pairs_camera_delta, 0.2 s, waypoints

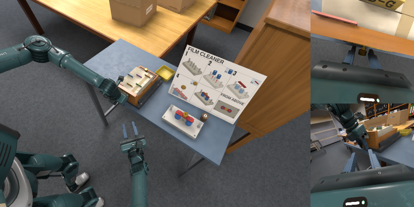R -129 107 744, -31 -80 52, 95 -22 23, 36. L -186 -10 875, 10 30 95, 83 50 -25, 37. Base. Camera 771, 7 -55 -83

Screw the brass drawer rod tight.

R: position x=-12 y=-11 z=+11 rotation rx=-0.4 ry=+3.1 rz=+4.7 | L: position x=-4 y=-8 z=-20 rotation rx=+0.1 ry=+0.0 rz=+0.0 | base forward=+0 left=+0 turn_left=+0.0
